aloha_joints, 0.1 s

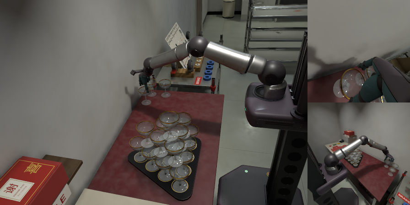R joints 7 73 -18 46 -12 34 51, 770 -232 123, 0 0 -100, 63 -77 0, 94, tips 15 -8 124, 23 100 126, 6 102 125, -10 40 66, -21 40 59. Torso joints 710. Base. Camera 242 1113 960, 28 -78 -56, -96 -27 -9
[0.120, 1.273, -0.317, 0.798, -0.209, 0.599, 0.890, 0.98, 0.015, -0.008, 0.124, 0.023, 0.100, 0.126, 0.006, 0.102, 0.125, -0.010, 0.040, 0.066, -0.021, 0.040, 0.059, 0.710, 0.000, 0.000, 0.000]

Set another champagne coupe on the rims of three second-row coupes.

[0.118, 1.308, -0.324, 0.788, -0.209, 0.577, 0.906, 0.88, 0.015, 0.001, 0.124, 0.024, 0.096, 0.125, 0.006, 0.093, 0.125, -0.010, 0.040, 0.066, -0.021, 0.040, 0.059, 0.710, 0.000, 0.000, 0.000]
